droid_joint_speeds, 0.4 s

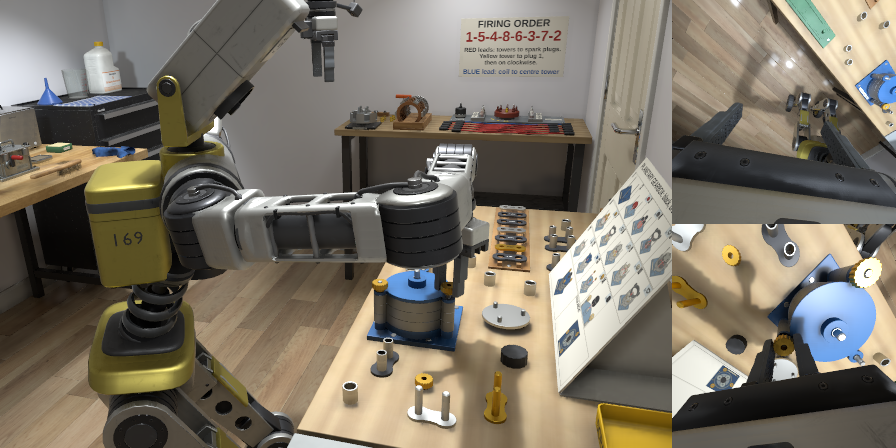R joints 101 42 -97 105 -81 88 -146, 432 -161 927, 0 0 -100, -48 88 0, 27. L joints -10 133 42 84 134 -115 24, 339 340 1229, 0 0 -100, 0 -100 0, 110. Torso joints 343. Base. Camera 54 -972 1366, 21 91 -35, 97 -24 -3

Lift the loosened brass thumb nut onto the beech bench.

[-0.01, 0.01, 0.01, 0.01, -0.01, 0.00, -0.13, 1.00, 0.00, 0.00, 0.00, 0.00, 0.00, 0.00, 0.00, 0.00, 0.000, 0.000, 0.000, 0.000]
